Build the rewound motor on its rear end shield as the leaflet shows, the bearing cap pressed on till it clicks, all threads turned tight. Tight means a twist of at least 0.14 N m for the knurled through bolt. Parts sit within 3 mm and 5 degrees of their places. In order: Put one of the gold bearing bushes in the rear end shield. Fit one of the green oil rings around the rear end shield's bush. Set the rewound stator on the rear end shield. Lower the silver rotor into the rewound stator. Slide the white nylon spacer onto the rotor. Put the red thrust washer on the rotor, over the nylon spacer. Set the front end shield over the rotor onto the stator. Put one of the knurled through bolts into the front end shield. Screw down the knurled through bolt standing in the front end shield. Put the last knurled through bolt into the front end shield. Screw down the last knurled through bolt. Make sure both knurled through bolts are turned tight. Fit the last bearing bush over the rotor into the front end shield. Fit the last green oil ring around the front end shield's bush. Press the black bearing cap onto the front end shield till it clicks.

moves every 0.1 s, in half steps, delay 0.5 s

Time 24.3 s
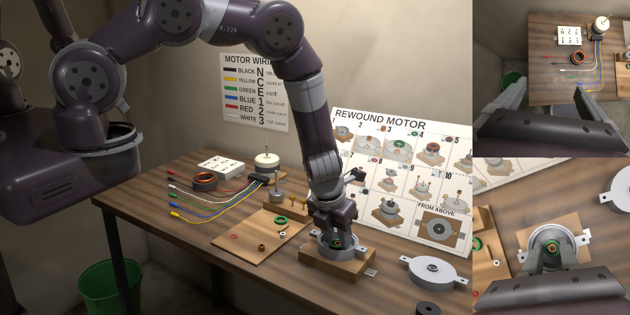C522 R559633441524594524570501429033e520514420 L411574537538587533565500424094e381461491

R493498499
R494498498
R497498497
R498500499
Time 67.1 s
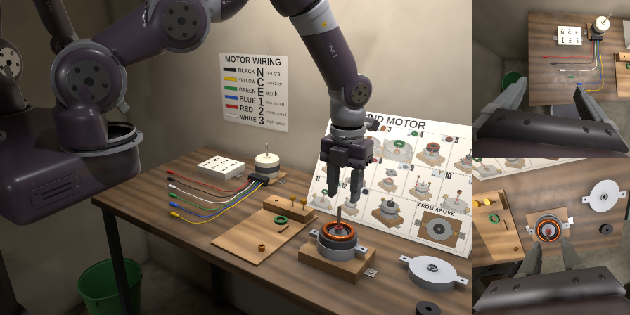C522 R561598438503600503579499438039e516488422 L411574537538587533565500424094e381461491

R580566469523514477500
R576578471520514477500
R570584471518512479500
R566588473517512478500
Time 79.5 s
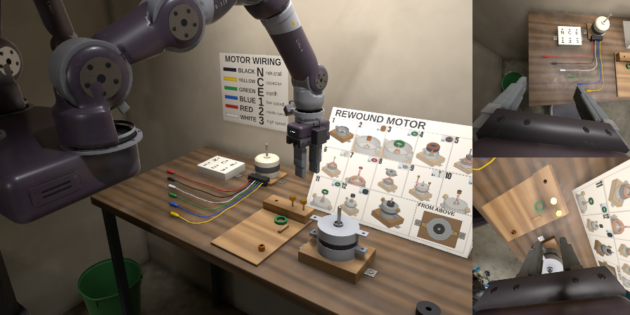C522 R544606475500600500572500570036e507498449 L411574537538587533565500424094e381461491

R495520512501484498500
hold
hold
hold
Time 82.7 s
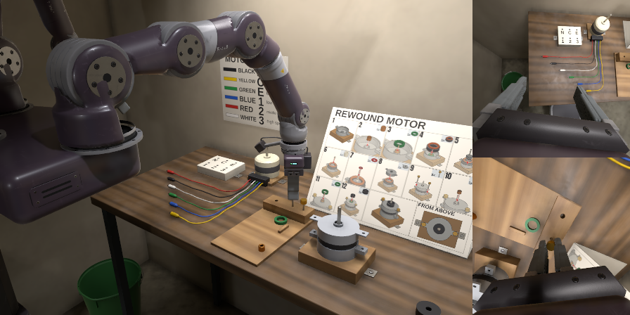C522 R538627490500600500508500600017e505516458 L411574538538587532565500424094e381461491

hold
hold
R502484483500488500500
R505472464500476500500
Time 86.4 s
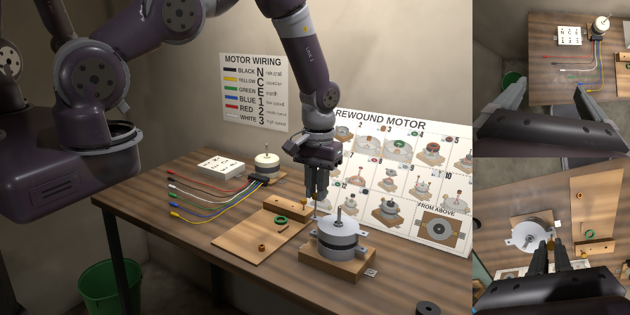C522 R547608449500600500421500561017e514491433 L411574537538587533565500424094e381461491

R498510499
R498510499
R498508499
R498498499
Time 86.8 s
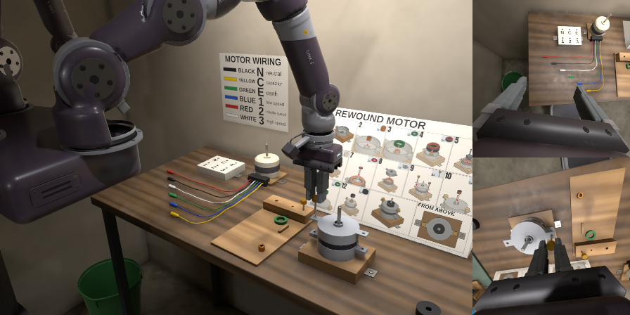C522 R547609449501600500421500561017e514493433 L411574537538587533565500424094e381461491

hold
hold
hold
hold
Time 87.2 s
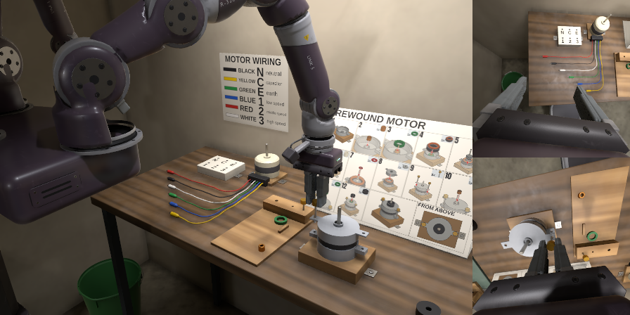C522 R547612449500600500421500561017e515494433 L411574537538587533565500424094e381461491

hold
hold
hold
R500496500
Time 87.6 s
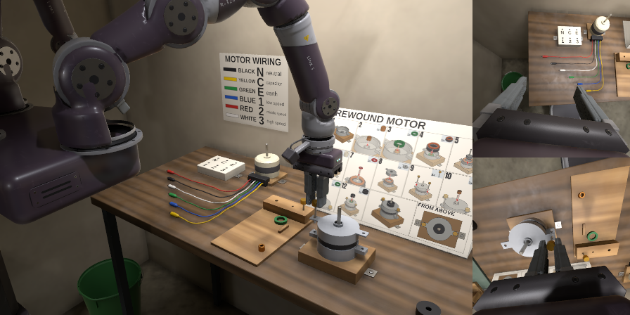C522 R547612449500600500421500561017e515494433 L411574538538587533565500424094e381461491

R500500500
R498504499
R497510497
R497514497
R500496497
hold
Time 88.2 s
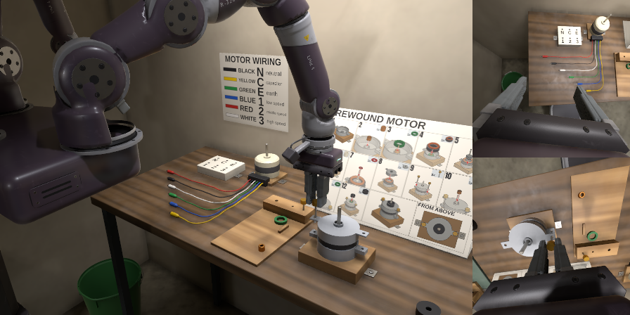C522 R547612449501600500421500561017e515494433 L411574537538587533565500424094e381461491

hold
hold
hold
hold
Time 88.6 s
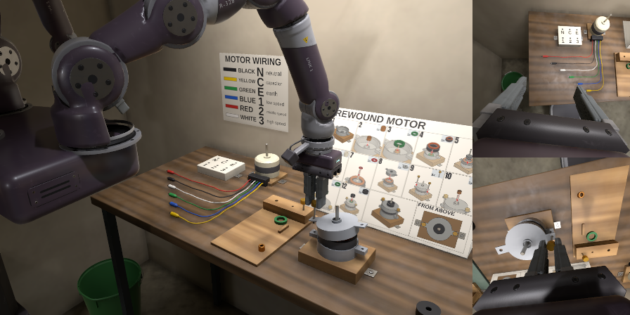C522 R547612449501600501421500561017e515495433 L410574538538587532565500424094e381461492

hold
hold
hold
R498502499
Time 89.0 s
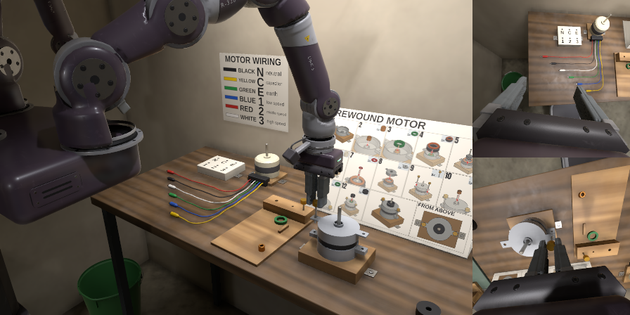C522 R547612449501600500421500561017e515494433 L411574537538587533565500424094e381461491

R497508500
R497510500
R498510499
R498510499
R498510499
R498508499
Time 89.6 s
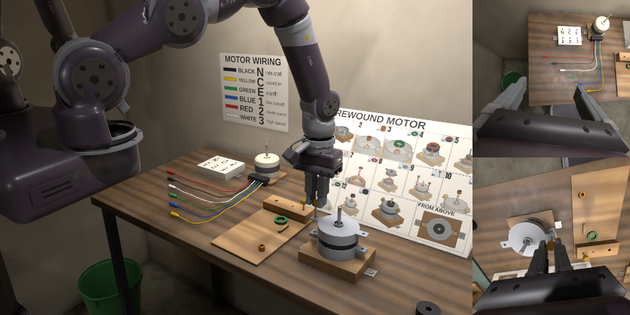C522 R547612449501600500421500561017e515495434 L411574537538587533565500424094e381461491

R498508499
R498508499
R497506497
R496504499
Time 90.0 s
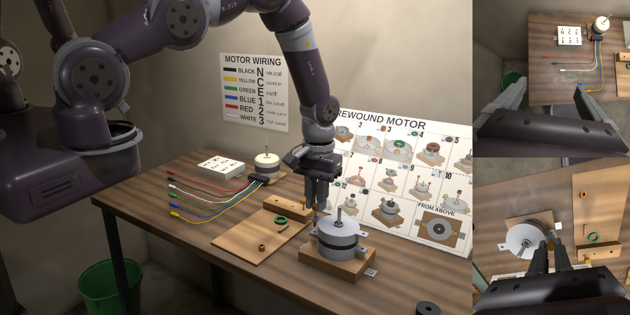C522 R547615449500600500421500561017e516497434 L411574537538587533565500424094e381461491

R497504500
R498504499
R498502499
R498502499
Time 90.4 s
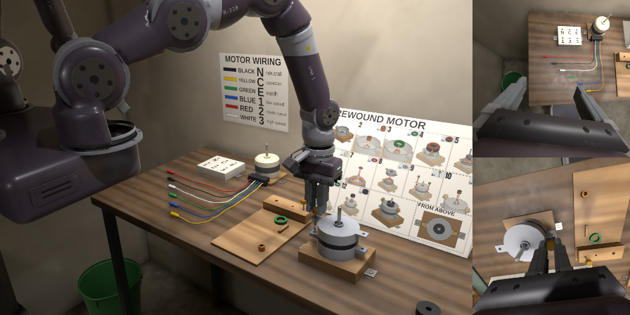C522 R547617449501600500421500561017e516499434 L411574537538587533565500424094e381461491

R498504499
hold
hold
R501502498500542500500
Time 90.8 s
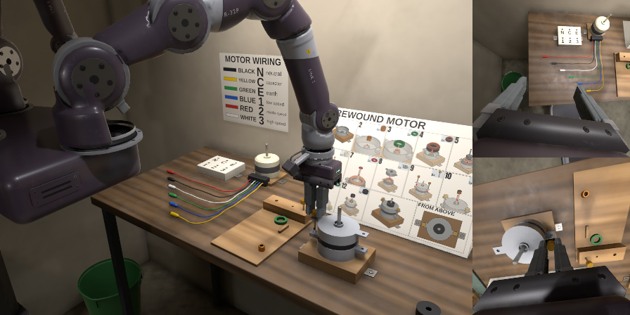C522 R547619449500600500421500561017e517500434 L411574538538587533565500424094e381461491

R501502498500582500500
R501502498498600499500
R501502498498602499500
R501502498498602499500
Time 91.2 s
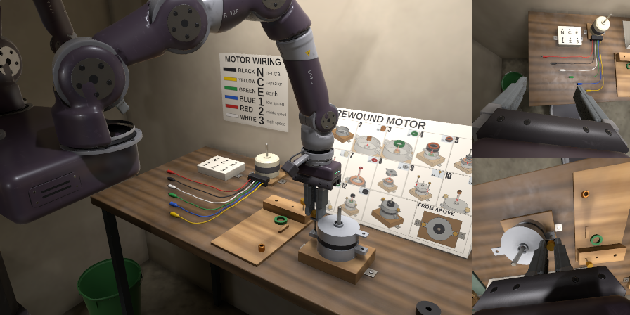C522 R547619449501600500421500561017e517500435 L410574537538587533565500424094e381461491

R500502497500602500500
R501502498498602499500
R500502500498602499500
R500502500498602499500
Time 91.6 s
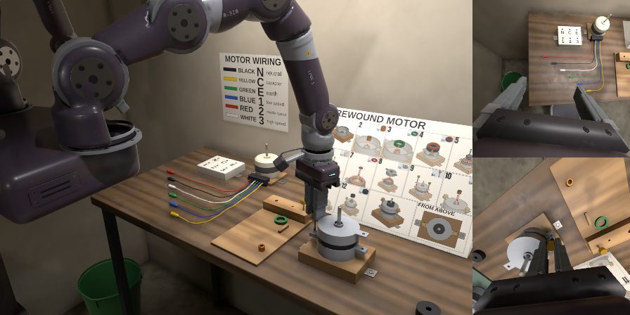C522 R547619449500600500467501594017e517501435 L410574538538587533565500424094e381461491

R500502500500604497500
R500502500500604497500
R500502500498602499500
R500502500500602500500
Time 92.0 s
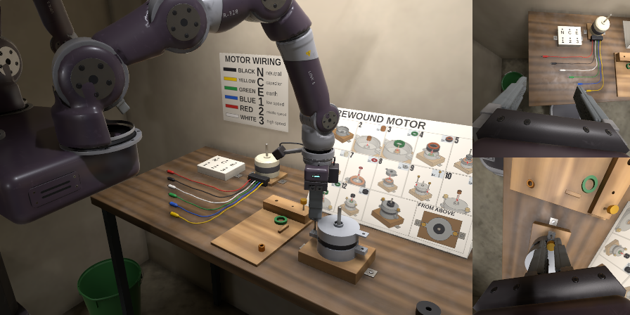C522 R547619449500600499531501595017e517501435 L411574538538587532565500424094e381461492

R500502500498602499500
R500502500498602499500
R500502500498602499500
R502502501500602497500
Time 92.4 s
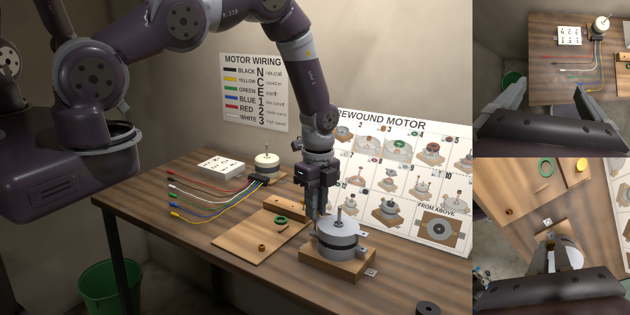C522 R547619449500600499592501539017e517501435 L411574537538587533565500424094e381461491

R502502501500596497500
R502500501501560498500
R503500500500522500500
hold
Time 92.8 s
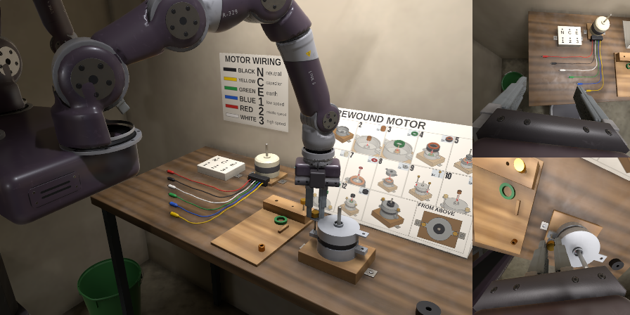C522 R546619449499600499594501466017e517501434 L411574537538587533565500424094e381461492

hold
R498498499500500500500
hold
hold
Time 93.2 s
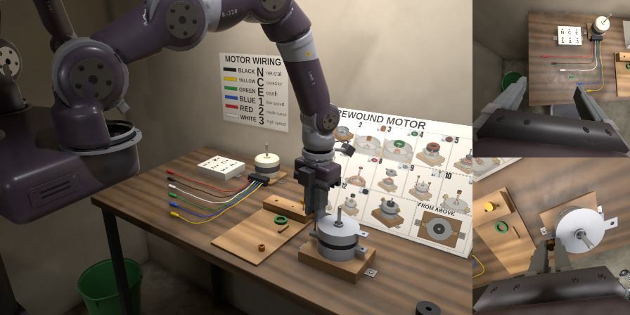C522 R546619449499600500563501423017e517501434 L411574537538587533565500424094e381461492

hold
R500500500501454498510
R501500498504408498507
R500500500503390500500
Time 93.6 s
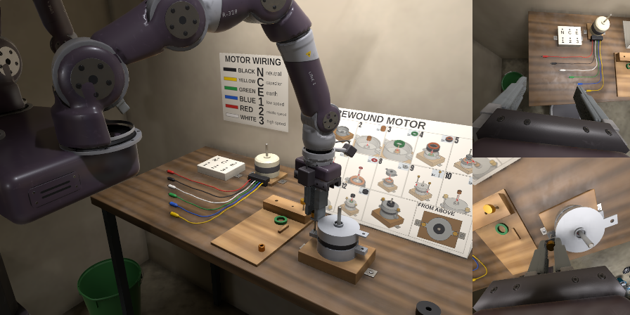C522 R546619449498600499563500422017e517501434 L411574538538587533565500424094e381461491

R498496499502390501500
R498496499502388501500
R498498499503388500500
R498498499503388500500
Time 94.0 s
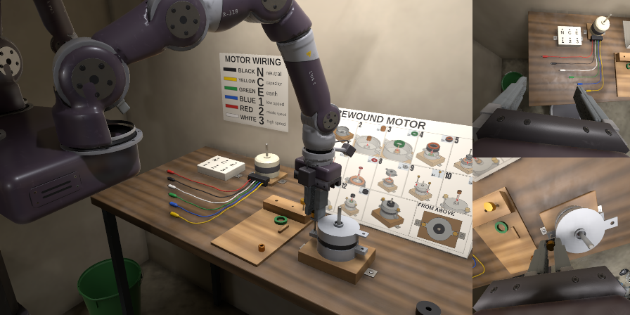C522 R547619449499600500579500439027e517501434 L411574537538587533565500424094e381461491

R497498497502386501500
R498498499502386501500
R497498500502388501500
R497498500503388500500
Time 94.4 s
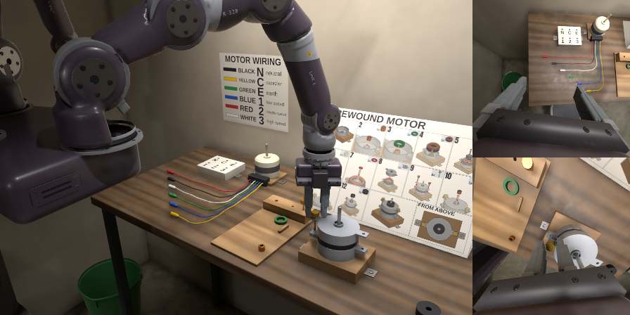C522 R547619449499600500599501516024e516501434 L411574537538587533565500424094e381461491

R498498499503388500500
R498498499502388501500
R498498499502388501500
R498498499502388501500
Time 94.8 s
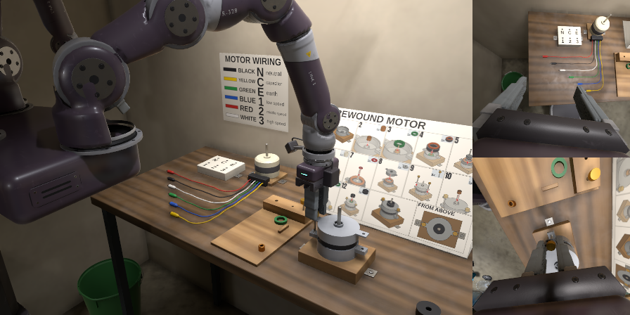C522 R547619449499600500554501584024e516501434 L411574537538587533565500424094e381461491

R498498499503388500500
R498498499503388500500
R498498499501388498500
R498498499501388498500
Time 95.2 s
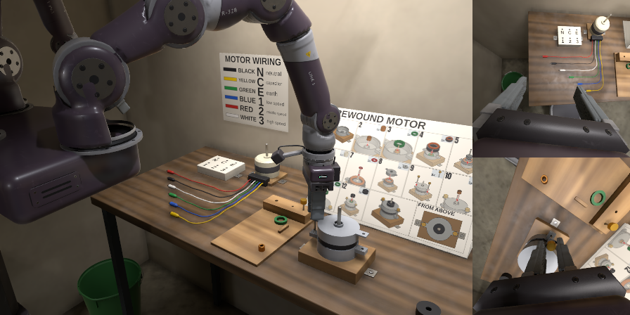C522 R547619449499600500475500597024e516501434 L411574537538587533565500424094e381461491

R497498500502388501500
R498498499502388501500
R497498497502388501500
R498498499503388500500
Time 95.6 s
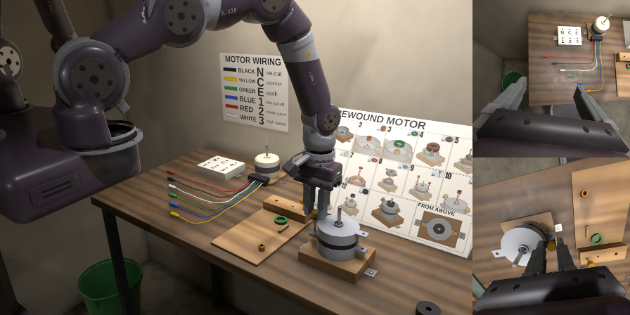C522 R547619449499600500417499555024e516501434 L411574537538587533565500424094e381461491

R498498499503388500500
R498498499501388498500
R498498499501388498500
R497498500502388501500
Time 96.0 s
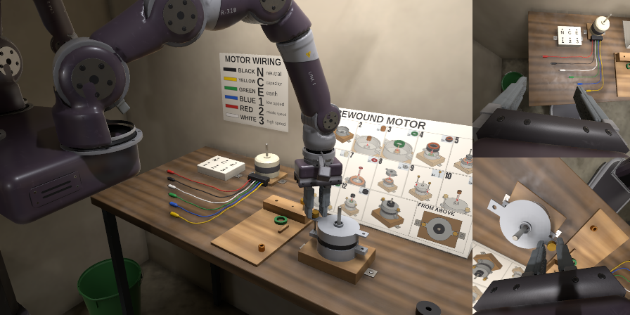C522 R547619449499600500406499466024e516501434 L411574537538587533565500424094e381461491

R497498500502404501487
R498498499500480500500
R498498499500564500500
R498498499498606499500
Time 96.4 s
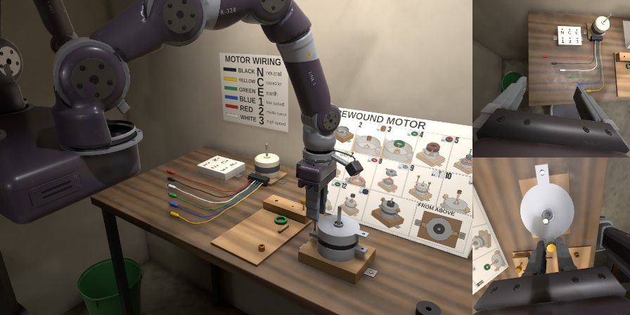C522 R547619449499600500462500407024e516501434 L411574537538587533565500424094e381461491

R498498499498612499500
R498498499498612499500e506498502 Le500500500
R498498499497612500500
R498498499497612500500
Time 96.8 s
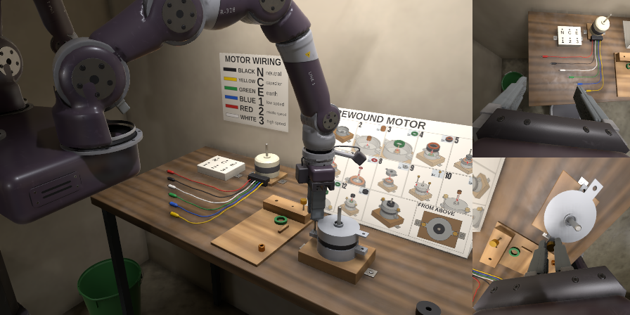C522 R547619449499600499506500400017e516502434 L411574537538587533565500424094e381461491

R498498499498612499500
R500498500498612499500
R500498500497612500500
R500498500497612500500
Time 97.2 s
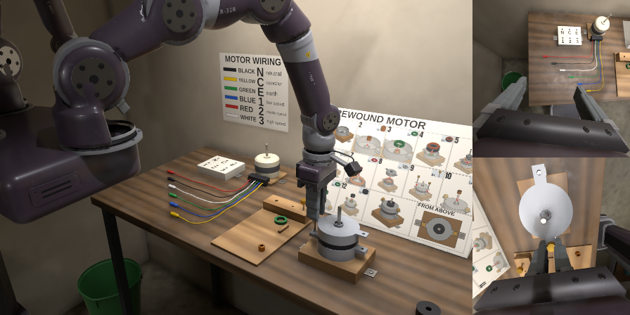C522 R547619449499600500425500433017e516501434 L411574538538587533565500424094e381461491

R500498500498612499500
R500498500498614499500
R500498500498612499500
R500498500498612499500
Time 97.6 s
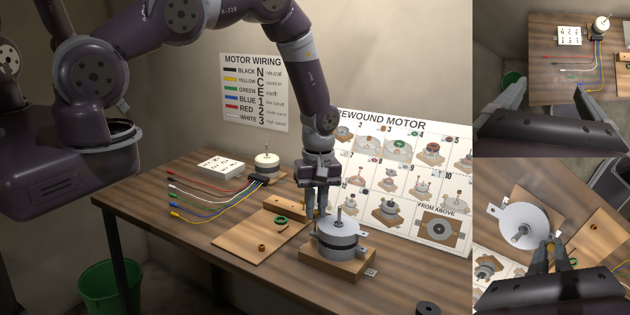C522 R546619449499600500401499510017e516501434 L411574537538587533565500424094e381461491

R501498498498612499500
R501498498498612499500
R501498498498612499500
R501498498497612497500
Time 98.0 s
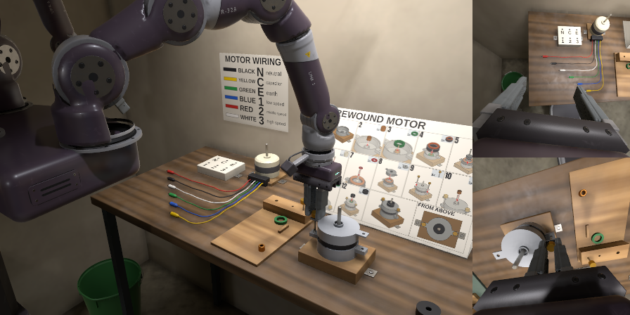C522 R546619449499600500441500581017e516501434 L411574538538587533565500424094e381461491

R501498498497614497500
R501498498498612499500
R501498498498612499500
R500498497498612499500
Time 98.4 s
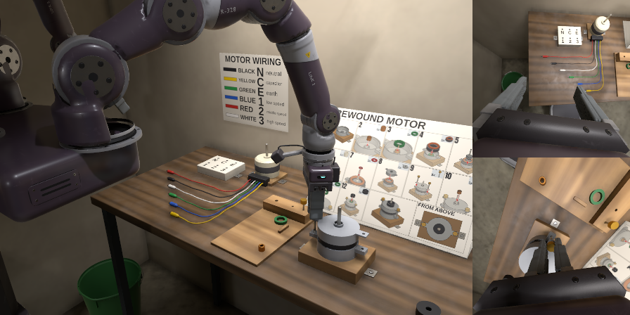C522 R546619449499600500519500598017e516501434 L411574538538587532565500424094e381461491

R500498497498612499500
R500498497497614500500
R500498497497612500500
R500500497498612499500
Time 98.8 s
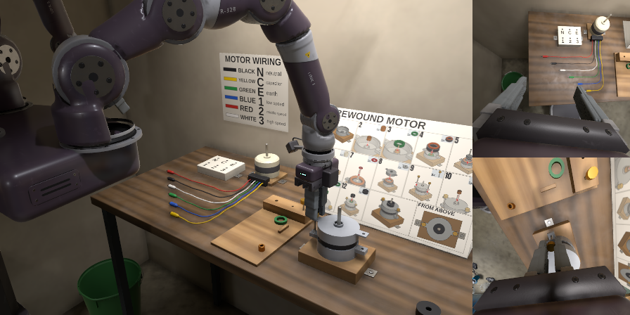C522 R546619449499600500580501560017e516502434 L411574538538587533565500424094e381461491

R500500497497604497500
R500500497497566500500
R498498499500524500500
hold
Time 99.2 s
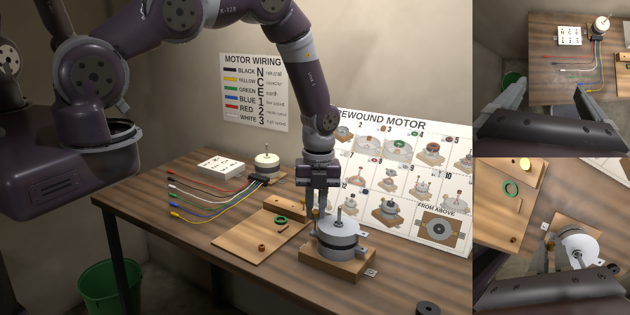C522 R547619449499600500598501481017e516502434 L411574538538587532565500424094e381461491

hold
R500498497500454500510
R500498497500408500507
R498498499502388501500
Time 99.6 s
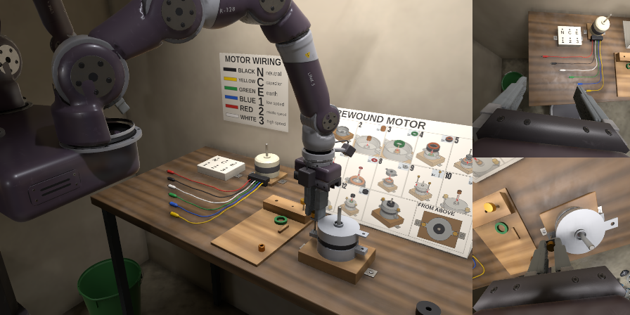C522 R547619449499600500564501423017e516502434 L411574538538587533565500424094e381461491

R497498500503386500500
R498496499503388500500
R498496499502388501500
R498498499502388501500
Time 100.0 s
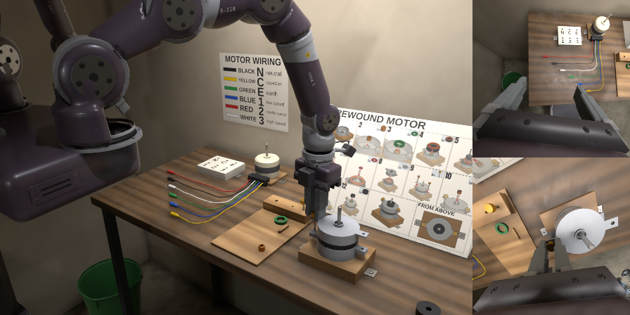C522 R547619449499600500578501437027e516502434 L411574538538587532565500424094e381461491

R497500500503386500500
R498498499503388500500
R497498497502388501500
R498498499502388501500
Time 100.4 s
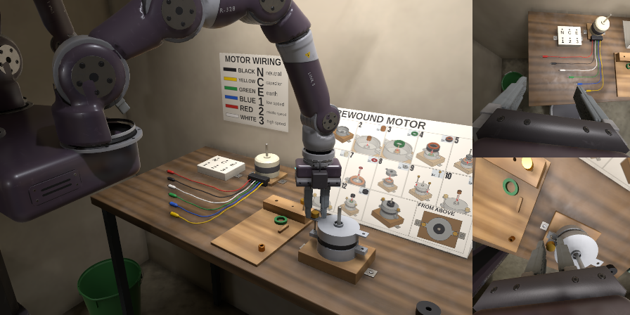C522 R547619449499600500600501505024e516501434 L411574537538587533565500424094e381461491

R498498499502388501500
R498498499503386500500
R498498499503386500500
R498498499500388500500
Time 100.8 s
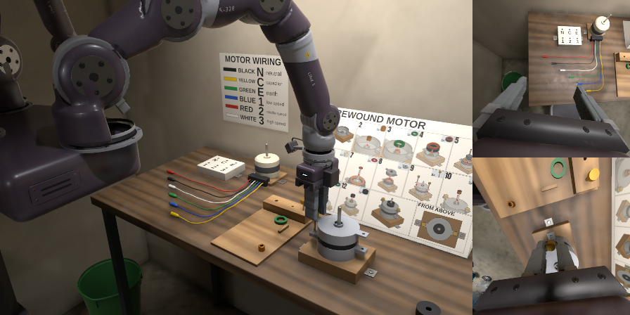C522 R547619449499600500555500584024e516502434 L411574537538587533565500424094e381461491

R498498499500388500500
R497498500503388500500
R497498500503388500500
R498498499502388501500
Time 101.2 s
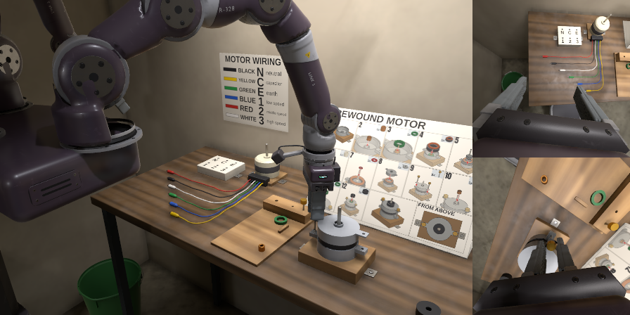C522 R547619449499600500475499597024e516502434 L411574538538587533565500424094e381461491

R498498499502388501500
R498498499503388500500
R498498499503388500500
R498498499501388498500
